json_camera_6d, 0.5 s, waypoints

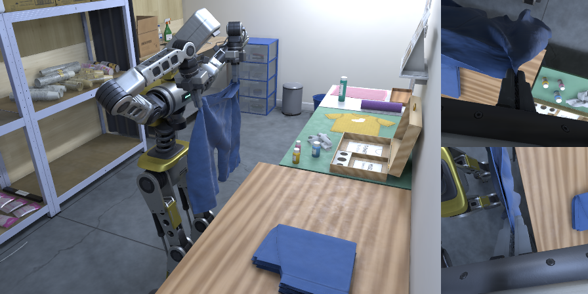R -81 -157 1344, 19 79 59, 89 11 -44, 3. L 66 -296 1621, 3 96 28, 43 -26 86, 3. Base. Camera 893, -3 -90 -44
{"right": {"position": [-0.081, -0.157, 1.344], "rotation": [0.414, -0.609, 0.677, 0.890, 0.112, -0.443], "gripper": 0.003}, "left": {"position": [0.066, -0.296, 1.621], "rotation": [-0.901, -0.092, 0.424, 0.433, -0.265, 0.862], "gripper": 0.003}, "base": [0.000, 0.000, 0.000]}

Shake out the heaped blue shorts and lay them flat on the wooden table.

{"right": {"position": [-0.076, -0.106, 1.366], "rotation": [0.412, -0.613, 0.674, 0.894, 0.129, -0.429], "gripper": 0.000}, "left": {"position": [0.072, -0.244, 1.644], "rotation": [-0.903, -0.119, 0.412, 0.429, -0.262, 0.865], "gripper": 0.001}, "base": [0.000, 0.000, 0.000]}
